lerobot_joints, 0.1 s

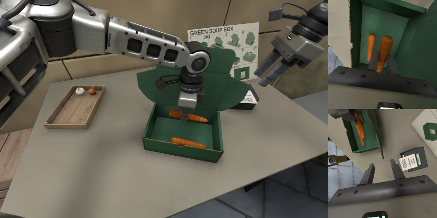R joints 110 42 -105 77 119 -82 -57, 523 -200 251, 1 31 -95, 100 -1 0, 45. L joints 102 10 -112 85 104 -72 160, 452 6 116, -1 1 -100, 100 0 -1, 22. Torso joints 426. Base. Head 11 46. Camera 119 15 481, 68 13 -72, 19 -98 0
{"right_j1.pos": 109.7, "right_j2.pos": 42.2, "right_j3.pos": -104.6, "right_j4.pos": 77.4, "right_j5.pos": 119.3, "right_j6.pos": -81.8, "right_j7.pos": -56.7, "right_grip.pos": 41, "left_j1.pos": 101.7, "left_j2.pos": 10.0, "left_j3.pos": -112.5, "left_j4.pos": 84.8, "left_j5.pos": 104.2, "left_j6.pos": -71.9, "left_j7.pos": 159.9, "left_grip.pos": 20, "t1.pos": 426.1, "forward.pos": 0.0, "left.pos": 0.0, "turn_left.pos": 0.0, "pan.pos": 10.9, "tilt.pos": 45.8}

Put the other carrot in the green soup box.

{"right_j1.pos": 109.7, "right_j2.pos": 42.1, "right_j3.pos": -104.5, "right_j4.pos": 77.3, "right_j5.pos": 119.4, "right_j6.pos": -81.8, "right_j7.pos": -56.7, "right_grip.pos": 41, "left_j1.pos": 97.2, "left_j2.pos": 5.4, "left_j3.pos": -113.9, "left_j4.pos": 79.9, "left_j5.pos": 101.8, "left_j6.pos": -69.1, "left_j7.pos": 160.4, "left_grip.pos": 17, "t1.pos": 425.8, "forward.pos": 0.0, "left.pos": 0.0, "turn_left.pos": 0.0, "pan.pos": 10.8, "tilt.pos": 45.6}
